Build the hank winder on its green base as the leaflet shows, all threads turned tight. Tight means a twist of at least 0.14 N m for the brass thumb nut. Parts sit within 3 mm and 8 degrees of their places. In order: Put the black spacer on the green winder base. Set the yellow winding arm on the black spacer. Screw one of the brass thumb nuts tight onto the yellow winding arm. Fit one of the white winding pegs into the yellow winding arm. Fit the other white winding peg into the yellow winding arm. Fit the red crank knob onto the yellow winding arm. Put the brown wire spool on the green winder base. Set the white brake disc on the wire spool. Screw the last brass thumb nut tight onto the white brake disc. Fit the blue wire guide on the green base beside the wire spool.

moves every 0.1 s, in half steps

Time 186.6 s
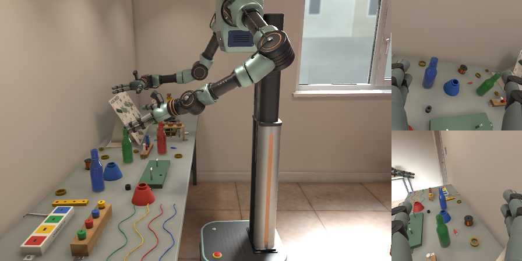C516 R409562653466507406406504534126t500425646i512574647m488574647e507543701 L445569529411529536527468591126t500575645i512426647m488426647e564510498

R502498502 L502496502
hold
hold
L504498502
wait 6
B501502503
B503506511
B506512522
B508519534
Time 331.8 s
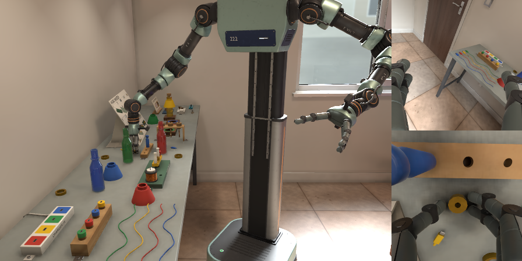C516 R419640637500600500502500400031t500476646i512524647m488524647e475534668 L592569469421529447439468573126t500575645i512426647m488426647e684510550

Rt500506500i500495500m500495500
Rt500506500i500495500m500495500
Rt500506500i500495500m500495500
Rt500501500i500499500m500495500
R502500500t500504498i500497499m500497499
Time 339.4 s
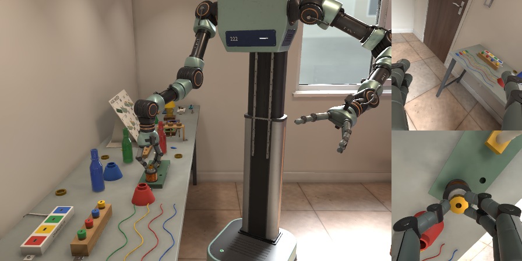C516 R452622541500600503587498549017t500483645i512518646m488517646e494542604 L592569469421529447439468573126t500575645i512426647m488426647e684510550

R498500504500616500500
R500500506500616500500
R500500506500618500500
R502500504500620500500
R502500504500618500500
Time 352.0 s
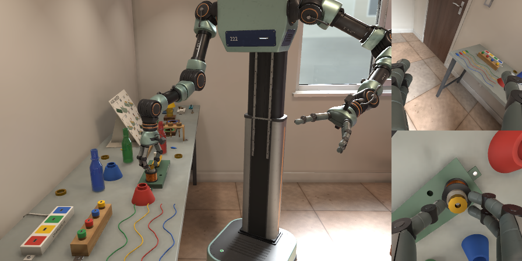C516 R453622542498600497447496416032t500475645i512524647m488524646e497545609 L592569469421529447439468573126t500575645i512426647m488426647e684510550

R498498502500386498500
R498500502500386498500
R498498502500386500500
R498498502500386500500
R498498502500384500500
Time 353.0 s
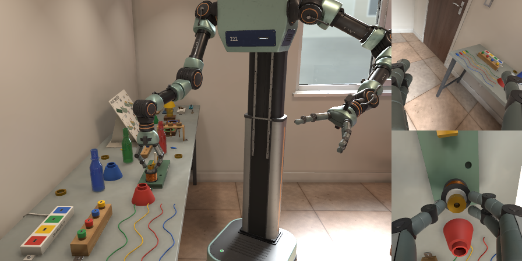C516 R452622542504600500600496499032t500475645i512524647m488524646e493543606 L592569469421529447439468573126t500575645i512426647m488426647e684510550

R500498502500384500500
R500498500500388500500
R500498500500418500500
R500498502500466500500
hold
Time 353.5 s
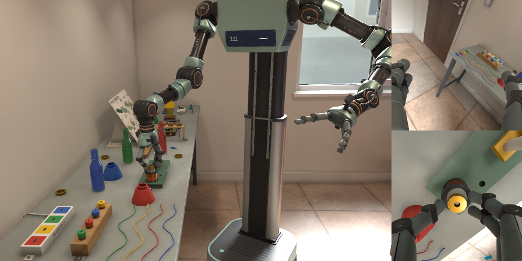C516 R452622541503600503571496570032t500475645i512524647m488524646e493542604 L592569469421529447439468573126t500575645i512426647m488426647e684510550

hold
R498500504t500501500i500497499m500499500
R498500502500502500500t500505500i500494499m500496500
R498500502500504500500i500494500
Rt500505500i500495500m500496500
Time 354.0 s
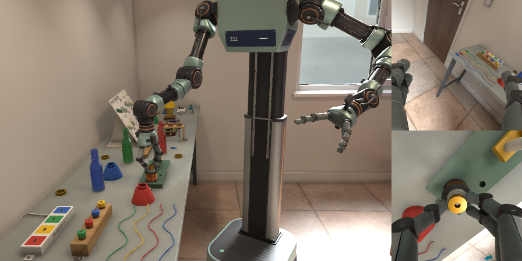C516 R452622541503600503572496569024t500479645i512519647m488521646e493542604 L592569469421529447439468573126t500575645i512426647m488426647e684510550

R500500504500506500500t500505500i500495500m500496500
R500500504500510500500t500499500i500495500m500496500
R500500504500518500500t500499500i500499500m500496500
R500500504500532500500t500504499i500497499m500499500
R498500502498566500500t500512496i500494497m500495498
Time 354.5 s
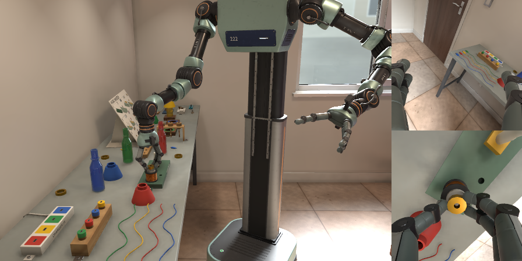C516 R452623542503600503585496553020t500480646i512516647m488518647e493542604 L592569469421529447439468573126t500575645i512426647m488426647e684510550

R498500502498600500500t500518493i500489496m500490496
R500498504500614500500t500518492i500488495m500487495
R500498504500618500500t500517493
R502498504500616500500
R502496504498616500500i500488496
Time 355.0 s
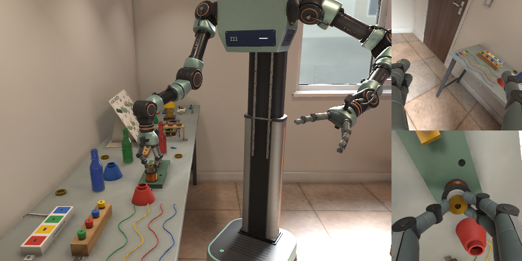C516 R452623542503600499588496453017t500482645i512516646m488517646e493543606 L592569469421529447439468573126t500575645i512426647m488426647e684510550

R502498504498612500500
R502498502500612500500
R502498502500614500500
R502498502500612500500
R502498502500612500500
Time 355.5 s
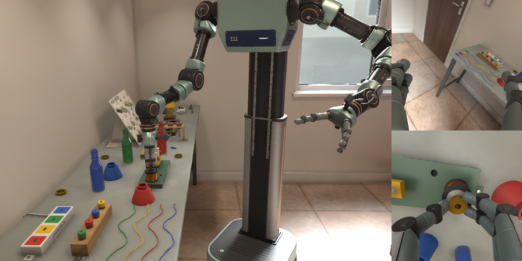C516 R452623542500600496504496400017t500482645i512516646m488517646e495545609 L592569469421529447439468573126t500575645i512426647m488426647e684510550

R502498502500614500500
R502498500500610500500
R500498500500612500500
R500498500500614500500
R500498500500612502500
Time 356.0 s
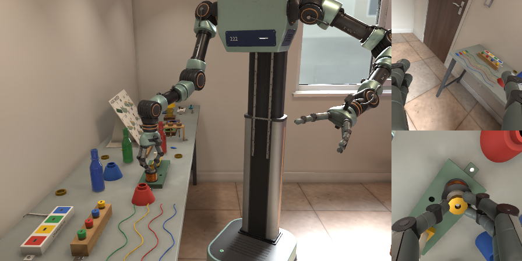C516 R453623542497600498422497438017t500482645i512516646m488517646e497545608 L592569469421529447439468573126t500575645i512426647m488426647e684510550

R500498500500612502500
R500498500498612500500
R498498500498612500500
R498498500500614500500
R498498502500612500500
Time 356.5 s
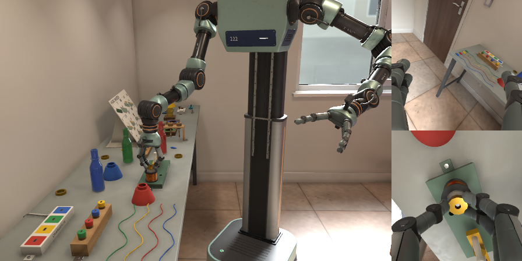C516 R453623542496600502407496536017t500482645i512516646m488517646e496544605 L592569469421529447439468573126t500575645i512426647m488426647e684510550

R498498502500616500500
R498498502500620500500
R498498502500616500500
R498498502500618500500
R498498504500616500500
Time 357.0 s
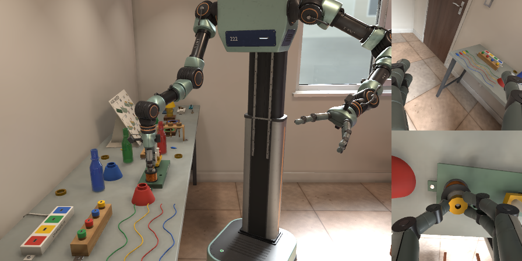C516 R452623541500600504488496599017t500482645i512516646m488517646e494542603 L592569469421529447439468573126t500575645i512426647m488426647e684510550

R498498504500602500500
R500498504500558500500
R500498504500522500500
hold
hold
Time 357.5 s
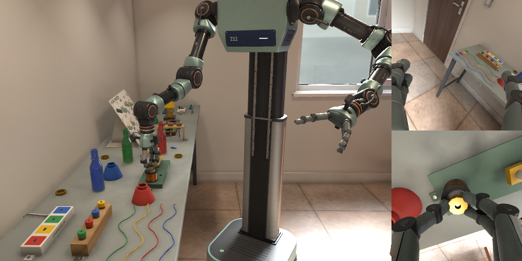C516 R452623541502600504536496593017t500482645i512516646m488517646e493542603 L592569469421529447439468573126t500575645i512426647m488426647e684510550

R500496502500498500500t500510496i500492497m500492497
R500496502500496500500t500502499i500498499m500498499
R500496502500494500500t500499500i500501500m500501500
R500496502498486500500t500498500i500502500m500502500
R500496502498448500500t500497500i500503500m500503500
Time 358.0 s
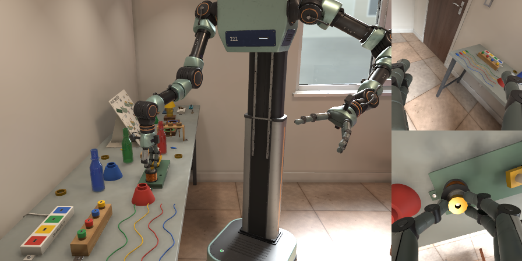C516 R452623541501600504526496596022t500480645i512518646m488519646e493542603 L592569469421529447439468573126t500575645i512426647m488426647e684510550

R502496504500408500500t500496500i500504500m500504500
R502496502500390500500
R502498502500384500500i500503500
R502498502500384500500i500503500
R500498504500386500500t500499500m500501500
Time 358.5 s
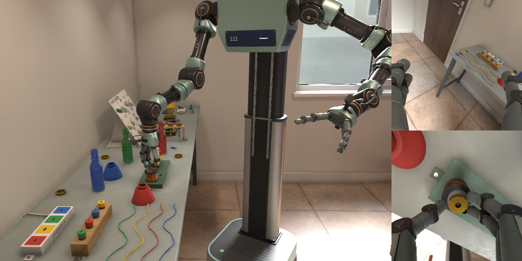C516 R453622541497600503431496573029t500476645i512522646m488522646e496543604 L592569469421529447439468573126t500575645i512426647m488426647e684510550

R500498506500384500500m500501500
R500500506500386500500
R500498504500386500500
R500498504500384500500
R498498504500386498500
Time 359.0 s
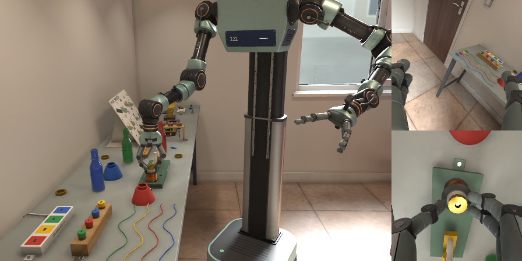C516 R453622542496600500401496486031t500475645i512523646m488523646e497545607 L592569469421529447439468573126t500575645i512426647m488426647e684510550

R498500504500384498500
R498498504500382500500
R498498504500384500500
R498498502500384500500
R498498502500384500500
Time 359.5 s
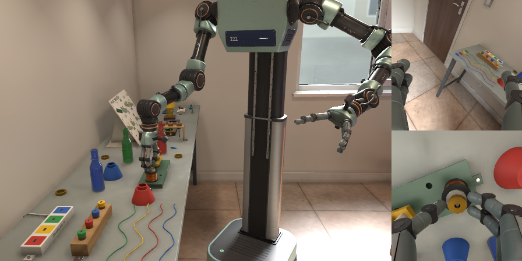C516 R452622542498600497464496407031t500475645i512523646m488523646e496545609 L592569469421529447439468573126t500575645i512426647m488426647e684510550

R498498502500384500500
R498498502500384498500
R498500502500384498500
R498500502500384500500
R498498502500386500500
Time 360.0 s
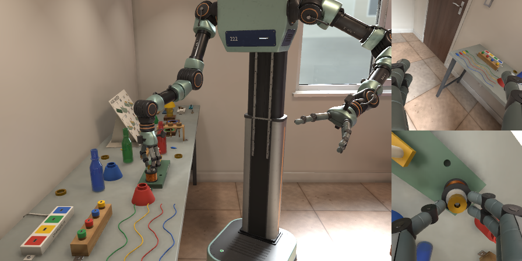C516 R452623542503600498572496431031t500475645i512523646m488523646e494544607 L592569469421529447439468573126t500575645i512426647m488426647e684510550

R500498502500386500500
R500498500500384500500
R500498500500384500500
R500498500500382498500
R500498502500384498500
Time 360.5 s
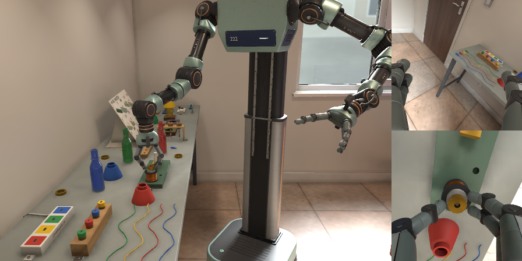C516 R452623542504600501598496520031t500475645i512523646m488523646e493542605 L592569469421529447439468573126t500575645i512426647m488426647e684510550

R500498502498386500500
R500498502498422500500
R500498502500466500500
hold
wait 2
Rt500501500i500499500m500499500
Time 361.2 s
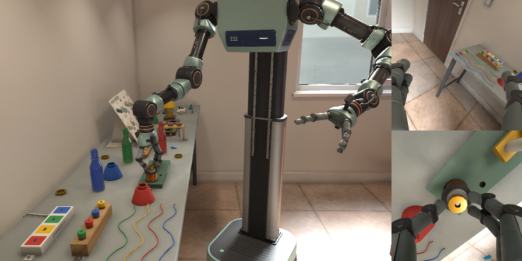C516 R452622541503600503571496570031t500475645i512523646m488523646e493542604 L592569469421529447439468573126t500575645i512426647m488426647e684510550

R500500502500502500500t500504500i500495500m500495500
hold
R500500502500504500500t500504500i500495500m500495500
R500500504500506500500t500504500i500495500m500495500
R500500504500508500500t500499500i500495500m500495500
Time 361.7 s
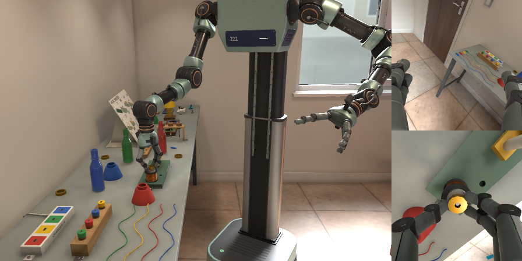C516 R452623541503600503573496568022t500480645i512519647m488518647e493542603 L592569469421529447439468573126t500575645i512426647m488426647e684510550

R500500504500518500500t500499500i500501500m500498500
R498500504498534500500t500507498i500496498m500496498
R498500502498566500500t500515495i500492497m500492497
R498500502500598500500t500516494i500489496m500490496
R498498504500616500500m500489496
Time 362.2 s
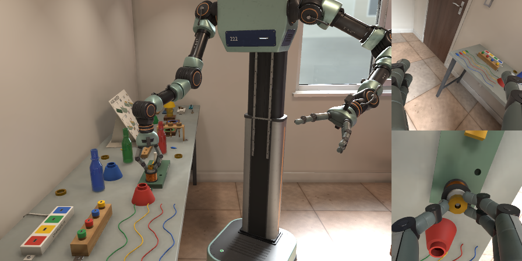C516 R452623542504600501599496515018t500482645i512516646m488517646e492542604 L592569469421529447439468573126t500575645i512426647m488426647e684510550

R500498504500618500500m500488496
R500498504500616500500t500513495
R502498504500614500500
R502498504500610500500
R502498504500610500500
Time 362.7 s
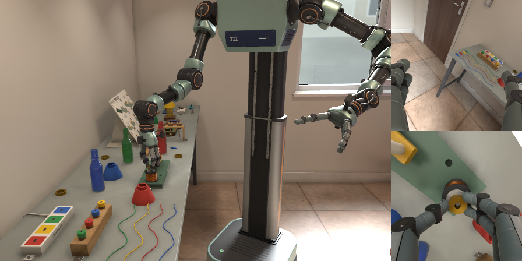C516 R452623542503600497562496422018t500481645i512516646m488517646e494544607 L592569469421529447439468573126t500575645i512426647m488426647e684510550

R502498502500612500500
R502498502500614500500
R502498502500612500500
R502498502500614500500
R502498502500614500500t500515494i500490496
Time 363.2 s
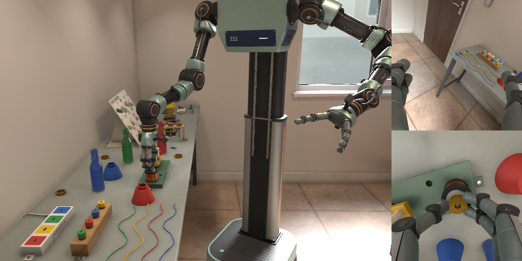C516 R452623542499600497462496407018t500481645i512516646m488517646e496545609 L592569469421529447439468573126t500575645i512426647m488426647e684510550

R502498500500612500500
R502498500500610500500t500516494i500488496m500487495
R500498500500614500500i500489496
R500498500500612500500
R500498500500614502500
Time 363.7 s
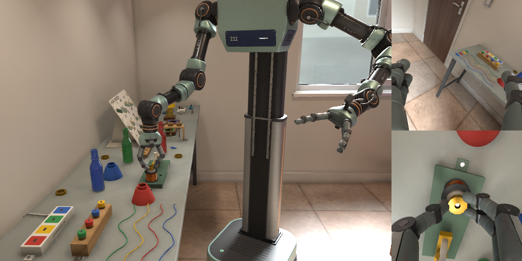C516 R453623542497600499403497475017t500482645i512516646m488517646e497545607 L592569469421529447439468573126t500575645i512426647m488426647e684510550

R500498500500612502500
R500498500498614500500
R498498500498614500500
R498498500500614500500
R498498500500618500500
